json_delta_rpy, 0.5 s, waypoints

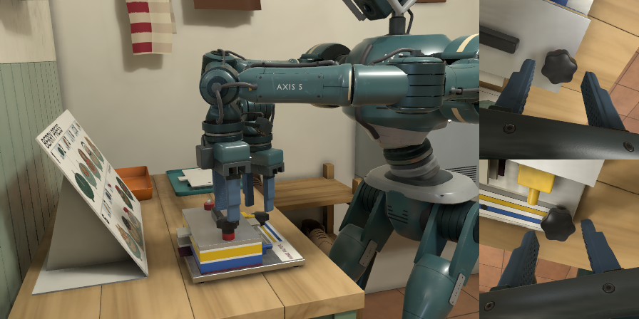R 433 -30 64, -1 1 -100, 19 -98 -1, 46. L 591 97 123, 0 -1 -100, 20 98 -1, 50. Base. Camera 977 726 381, -54 -81 -23, -83 56 -4

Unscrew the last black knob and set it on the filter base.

{"right": {"position": {"x": 16.5, "y": -41.8, "z": 53.9}, "rotation": {"roll": -0.4, "pitch": 0.0, "yaw": -42.1}, "grip": 0.33}, "left": {"position": {"x": 0.4, "y": 0.0, "z": -17.9}, "rotation": {"roll": 0.0, "pitch": -0.1, "yaw": -0.5}}}
